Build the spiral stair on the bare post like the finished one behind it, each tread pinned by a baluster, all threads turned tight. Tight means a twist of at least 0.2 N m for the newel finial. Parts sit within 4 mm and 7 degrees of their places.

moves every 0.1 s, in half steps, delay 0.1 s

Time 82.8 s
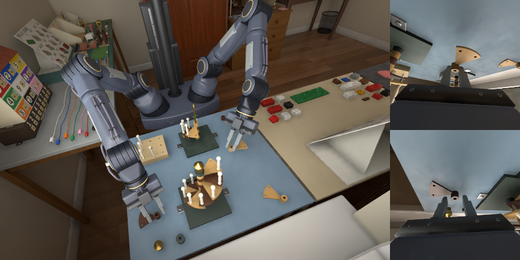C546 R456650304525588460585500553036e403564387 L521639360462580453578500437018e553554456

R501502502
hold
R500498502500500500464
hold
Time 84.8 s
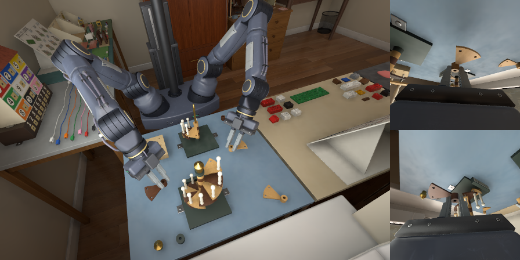C546 R465628324540588475552500585017e395557397 L521639360462580453578500437018e553554456

R528462569500460500500
R526462568500460500500
R526462568502460500500
R526464568502460500500
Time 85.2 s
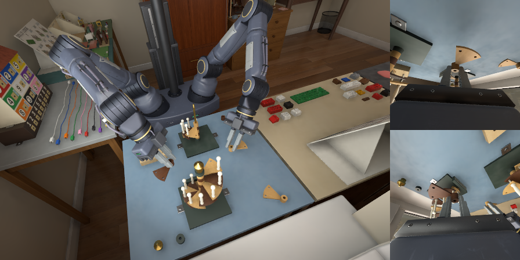C546 R471620337545588487526501597017e392554401 L521638360462580453578500437018e553554455

R528462571500460500500
R526462570500460500500
R526462568500460500500
R526462568502458500500
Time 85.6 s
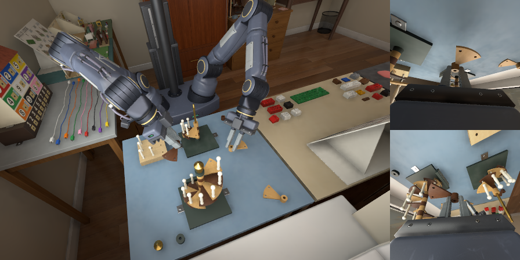C546 R477613351547588500498501600017e391553403 L521638360462580453578500437018e553554455

R524462568500460500500e503504495
R524462570500460500500
R524462570500460500500
R526462570502458500500
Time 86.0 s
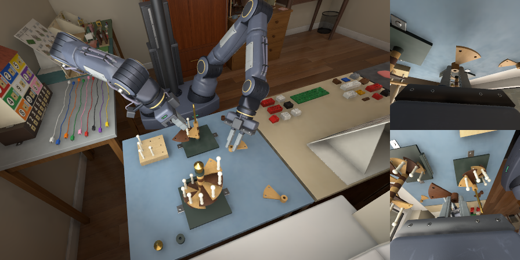C546 R482605365544589514470501595017e392553403 L521639360462580453578500437018e553554456

R524462568502460499500
R524462570500460498500
R521464565500462500500
R520472561500466500500
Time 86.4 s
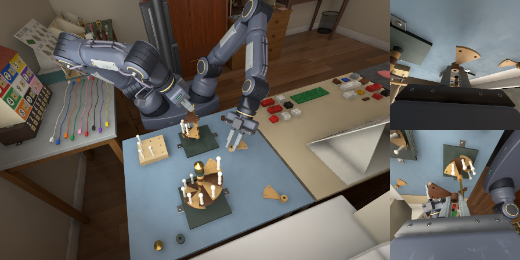C546 R487598379539588526444501583017e396553402 L521638360462580453578500437018e553554456

R514486545500476500500
R506504526
R502514509
R500510502
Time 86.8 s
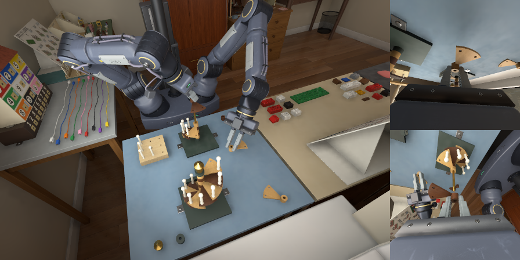C546 R490596386535588531433500574017e399553401 L521638360462580453578500437018e553554456

hold
hold
hold
R498506500
R498514500
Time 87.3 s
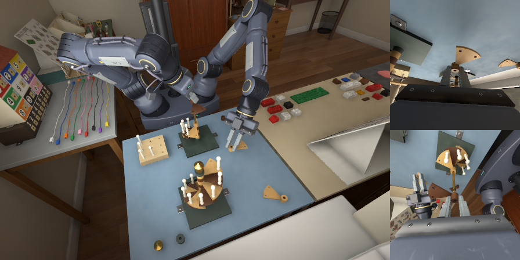C546 R490597386535588531433500574017e399553401 L521639360462580453578500437018e553554456

R498522500
R500526500
R500534502
R500544502
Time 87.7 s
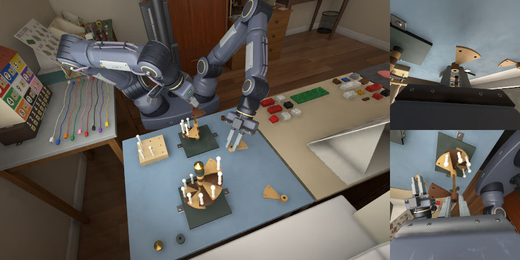C546 R490602386535588531433500574017e398553400 L521639360462580453578500437018e553554456

R498560501
R498570501
R498570501
R500558502
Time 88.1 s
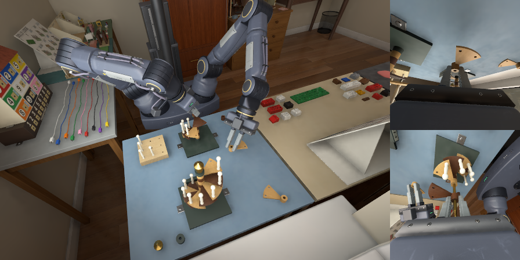C546 R490615386535588531433500574017e397555398 L521639360462580453578500437018e553554456

R500540502
R500524502
R498510501
hold
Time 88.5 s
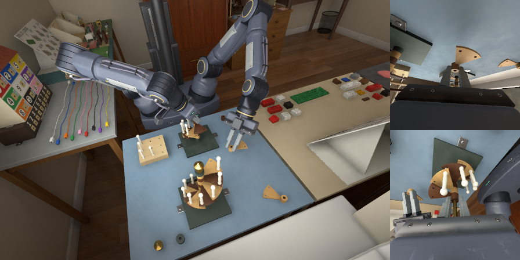C546 R490623386535588531433500574017e397557396 L521638360462580453578500437018e553554456

hold
hold
R498502500500500502514
hold
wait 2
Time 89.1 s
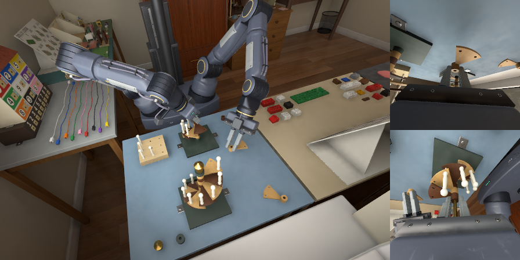C546 R490623386535588531433500574021e397557396 L521639360462580453578500437018e553554456

R500498502
hold
R498492500
R493482496
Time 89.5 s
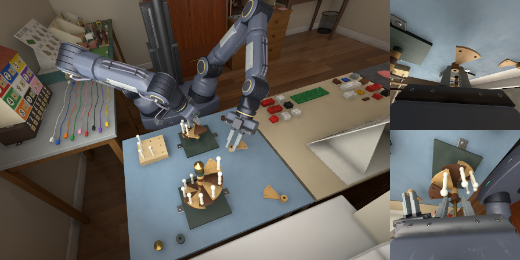C546 R490623386535589531433500574031e397557396 L521639360462580453578500437018e553554456

R484464490500504500500
R472446481500508502500
R455434472495514505494
R436434466491522510500
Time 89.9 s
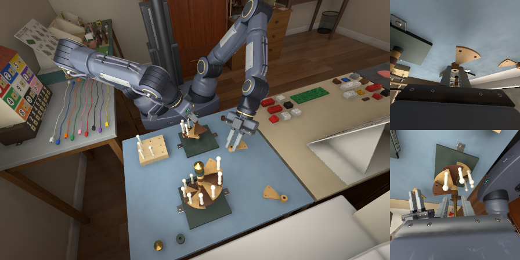C546 R486615382535589529436500577031e395556398 L521639360462580453578500437018e553554456

R418452463490528514500
R403476457490532516500
R401510459492532517500
R405540460492532517500
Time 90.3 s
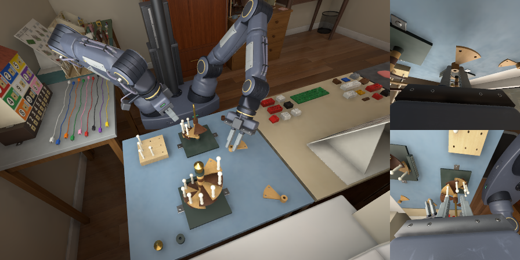C546 R469607374531594516453500588025e389549410 L521638360462580453578500437018e553554456

R412562464494532517500
R418572465494532517500
R425572471494530517500e486502507
R440564477497524514500
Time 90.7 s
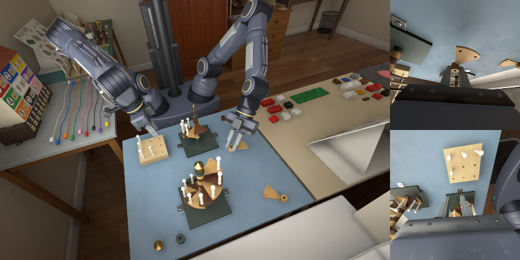C546 R451620367522597506474500597025e385546418 L521638360462580453578500437018e553554455

R457550483498518510500
R479536493
R494520500
R500508502
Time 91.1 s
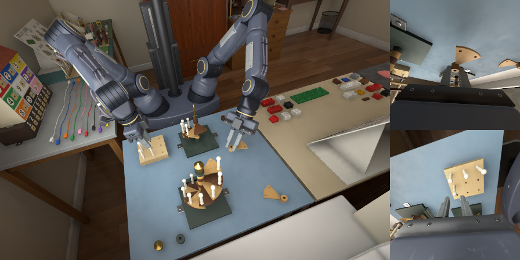C546 R444630364517598503484500599025e383547417 L521639360462580453578500437018e553554455

hold
hold
hold
R500506502
R500514502
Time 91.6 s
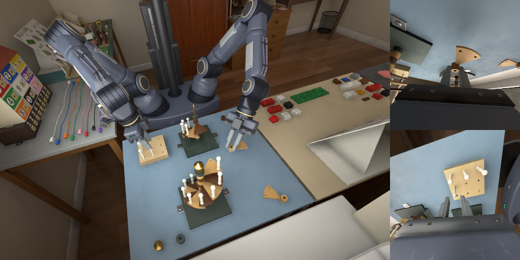C546 R444630364517598503484500599025e383548417 L521639360462580453578500437018e553554455

R500524502
R500530500
R500526502
R500516502
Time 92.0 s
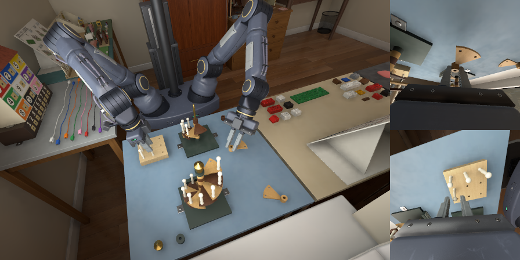C546 R444636364517598503484500599025e383549415 L521639360462580453578500437018e553554455

R498508501
hold
hold
R501498502500500500474
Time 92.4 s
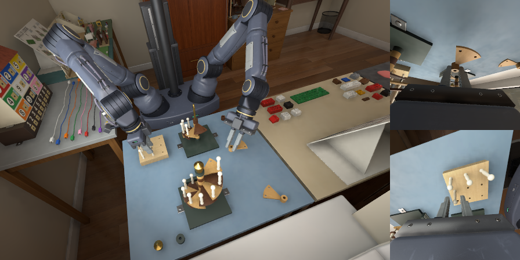C546 R444637364517598503484500599025e383549414 L521638360462580453578500437018e553554455

hold
hold
hold
hold
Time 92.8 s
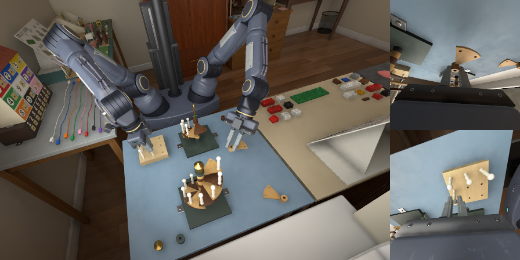C546 R444637364517598503484500599010e383549414 L521639360462580453578500437018e553554455

hold
R500496502
R500484502
R500468500
R507450498500506500500
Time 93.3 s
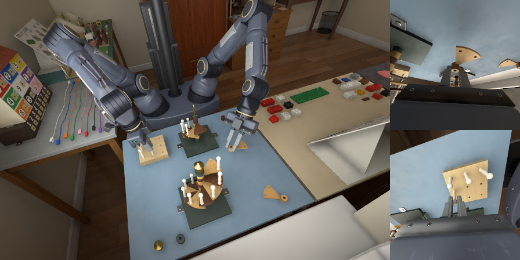C546 R444636364517598503484500599009e383549414 L521639360462580453578500437018e553554455

R518438492500512500500
R548440481500524500500
R579446470500534500500
R598454469500538500500
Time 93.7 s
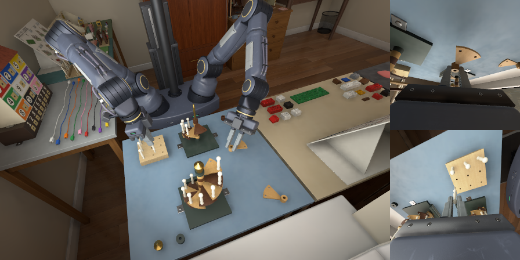C546 R450624361518598501496500600009e385548415 L521638360462580453578500437018e553554455

R603452476500540500500
R599450498498540500500
R598448522498540500500
R587452546498538500500
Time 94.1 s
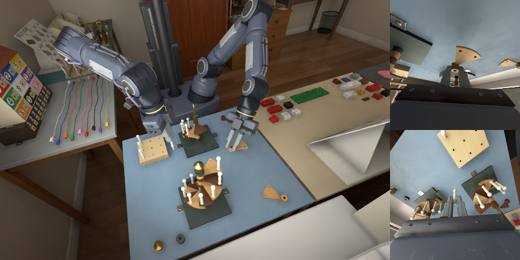C546 R471614357517599496523500597009e396550406 L521639360462580453578500437018e553554455

R580454559500540500500
R566462560500534500500
R555472553500528498500
R533494533
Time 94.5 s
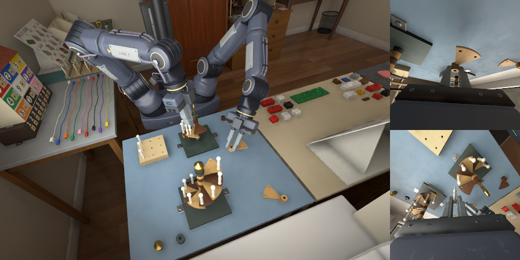C546 R487606368515599491547501588009e406547407 L521638360462580453578500437018e553554456

R513512514
R501514504
R498506501500500500500
hold
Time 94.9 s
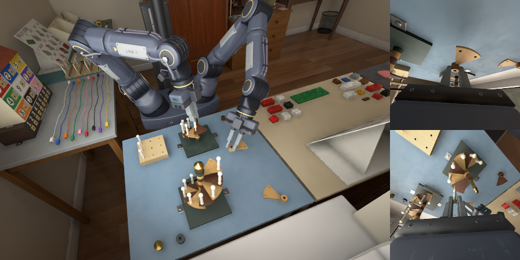C546 R490607371515598491551500586009e409547408 L521639360462580453578500437018e553554455

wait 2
R500504502
R500510502498500500500
R500514500
R498516501
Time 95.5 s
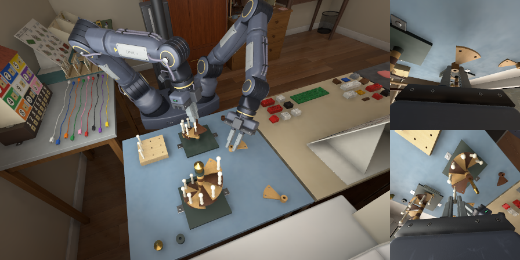C546 R490609371515598491551500586009e409547408 L521639360462580453578500437018e553554456

R498520501
R498522501e499506489
R498520501
R500516502
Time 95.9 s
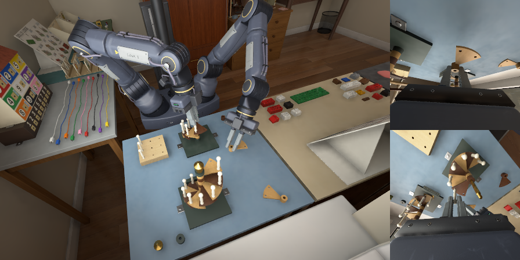C546 R490613371515598490551501586009e409547407 L521638360462580453578500437018e553554456

hold
hold
hold
R498500501498500500514 L495490503500506500500
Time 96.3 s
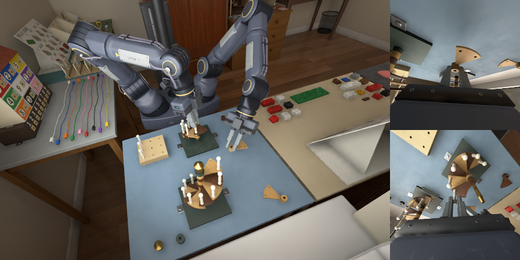C546 R490615371515598490551501586009e409548406 L521639360462580453578500437018e553554455

L490478508500512500500
L482458514500520500500
L475442518500530500500
L470432521500536500500
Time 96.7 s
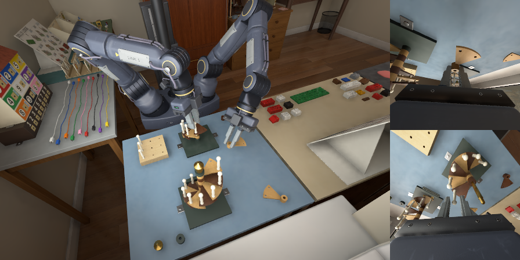C546 R490615371515598490551501586023e408548406 L519633362458580457571500430018e553553457

R500496502 L468428523500540500500
R500482502 L467426525500540500500
R493468502500502500500 L467428525500540502500
R462460505500504500500 L467428525500538502500
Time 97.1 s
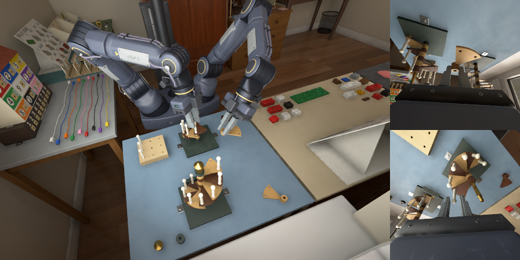C546 R490613371515598490551501586023e408547406 L513618366448580470549500413018e553552459

R428460509500506500503 L467428525500540500500
R398478514502508500500 L464430528500540500500
R387498517502508500500 L462432530500540500500
R387522515502508500500 L457438531500538500500
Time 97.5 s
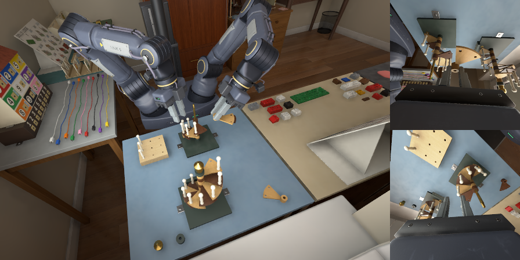C546 R474607373515598490555501584026e399544415 L506604372441580486523500403018e552552458

R389536514500508500500 L454444536500538500500
R391546514500510500500 L444460542502540500500
R395550515500510500500 L441478545502538500500e495506480
R397552516502508500500 L444494544500534500500
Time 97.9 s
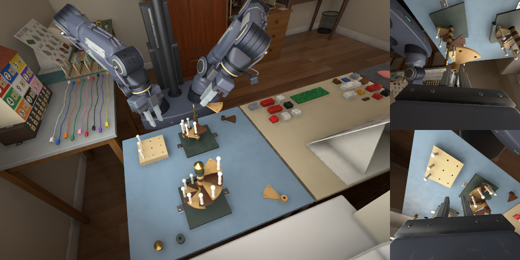C546 R452615376515598489560500580026e388540432 L496594379440580503495500400018e549552454

R398550514501508502500 L452504537500526500500
R408546512500508502500 L469514523500516500500
R423544512500506500500 L487520511
R455536507500504500500 L499514504
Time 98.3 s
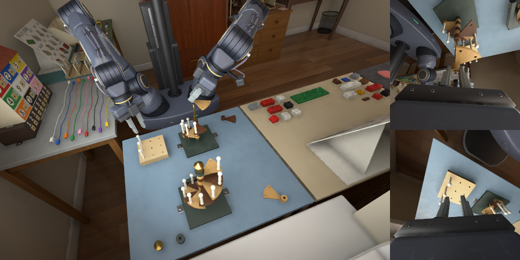C546 R432625378514598488565500576026e385539446 L487596385441580513479500402018e549553451

R478528505
R495514503
R500504502
hold
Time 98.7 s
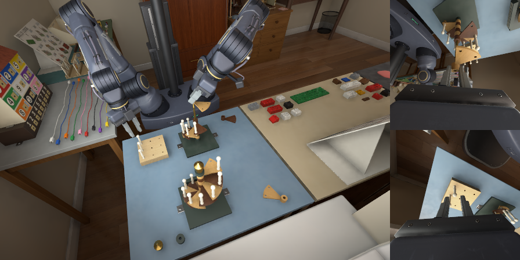C546 R428630379513598488565500576026e385539448 L488597385441580513479500402018e549553451

hold
R500506502 L500508500
R500514502 L500518500
R500524502 L500524502
R500530502 L500528502
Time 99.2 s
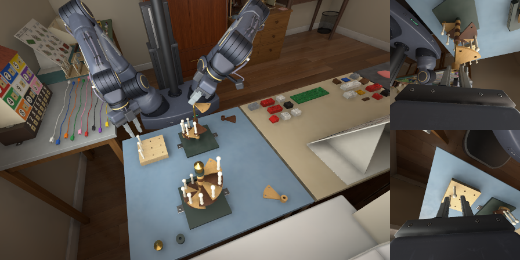C546 R428632379513598488565500576026e385539447 L487599385441580513479500402018e549553451

R500526502 L500542502
R500518502500500500474 L500558502
L500566502
L500562502
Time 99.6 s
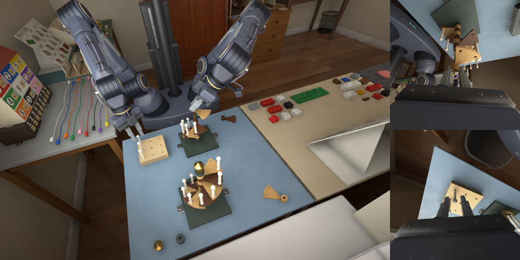C546 R428637379513598488565500576026e385539444 L487608385441580513479500402018e551554450

L500548502
L500528502
L501512502
L501504502
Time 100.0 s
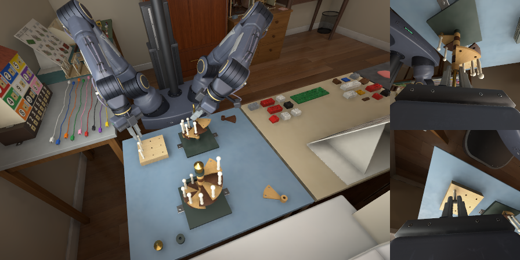C546 R428637379513598488565500576010e385539444 L487618385441580513479500402018e552557449

hold
hold
R500490502
R500480502
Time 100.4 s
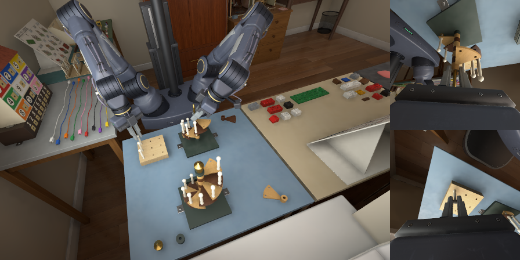C546 R428637379513598488565500576010e385539444 L487618385441580513479500402018e552557449

R500468500
R500462500
R501466502
R501476502
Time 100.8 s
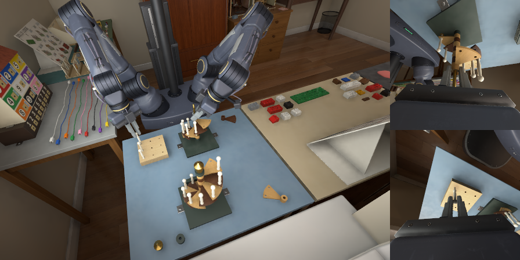C546 R428632379513598488566500576010e385539447 L487618385441580513479500402018e552557449

R500488502
hold
hold
hold
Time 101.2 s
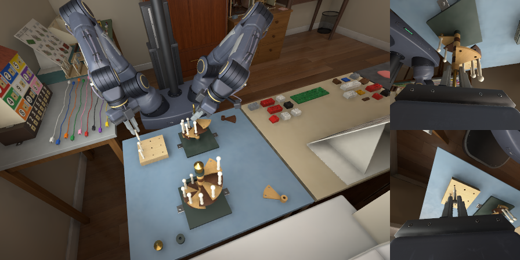C546 R428629379513598488565500576010e385539449 L487618385441580513479500402018e552557449

R509490504 L500500502500500500514
R520476509500498500500
R539454516500496500500
R554436522500494500500
R568424525500494500500
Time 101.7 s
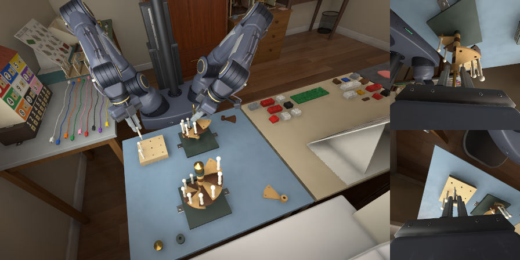C546 R432624380513598489565500576010e385539450 L487618385441580513479501402031e552557448

R572420526500494500500 L502496500
R572418526500494500500 L508488500
R574416527500494500500 L517476498
R578422526502494500500 L533460502499496498500
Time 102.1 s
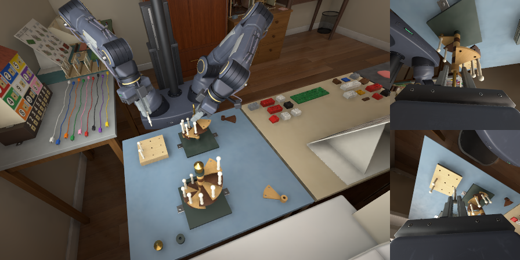C546 R446608385513598489561501579010e384539448 L488618385441580513479500402032e552557449

R584428519500492498500 L547452510499490496504
R594444505500492498500 L558466539499482489500
R599464490500494500500 L561494569498476485500
R603492474500494500500e564518384 L560528581498472483500
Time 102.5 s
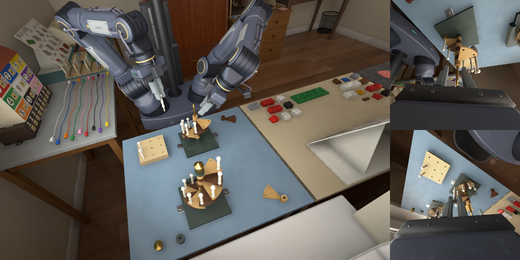C546 R463594388514598490557500582010e388540435 L497610388443582508486500401032e552552457

R602512463500494500500 L555554578500472484500
R600526455500494498500 L551574570502472484500
R594530455499494498500 L544582562502472484500
R580532458499494498500 L543588560502472482500
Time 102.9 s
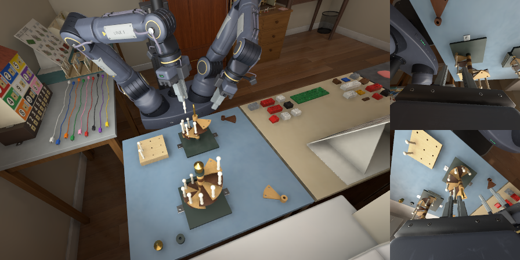C546 R484595381514599492554500584010e402544413 L509619403452588497506500400036e547544478

R564530466498496500500 L539586557502472482500
R538528479 L537578550504476484500
R514524493 L529566540503480488500
R498512500 L517546525502488492500
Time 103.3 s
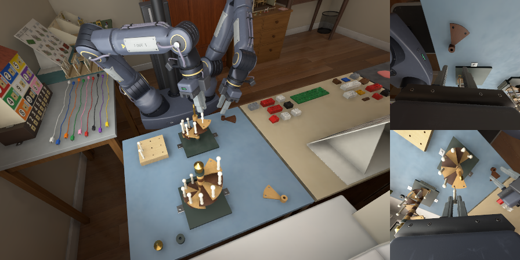C546 R498601374514599492552500586010e415549403 L517637414464593491525500403036e542542486

R496504501 L503530511
L500516502
hold
hold
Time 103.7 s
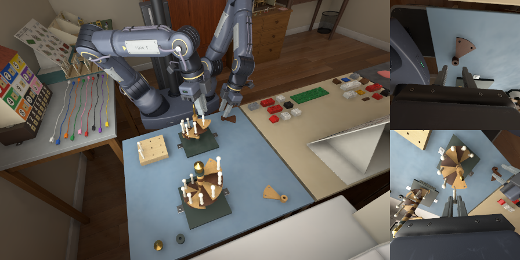C546 R498603374515599491552500586010e414549403 L519645417467594490530500405036e543542485

hold
hold
R500504500 L498504501
R498508500 L498514501
R498516500 L498526501
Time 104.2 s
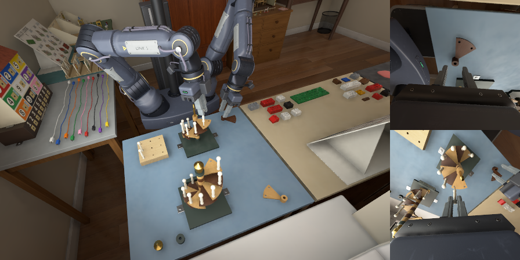C546 R498604374515599491552500586010e415549403 L519645417467594490530500405036e544542485

R500518502 L498530501
R499520504 L498526501
R499518504 L500516502500500500464
R500516502 L500508502
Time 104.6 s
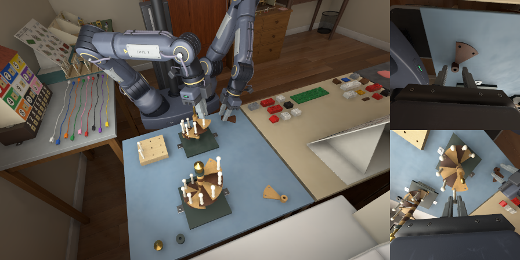C546 R498608374515599491552500586010e414550403 L519651417467594490530500405036e547544481

R500514502
R498508501
R498502501
hold
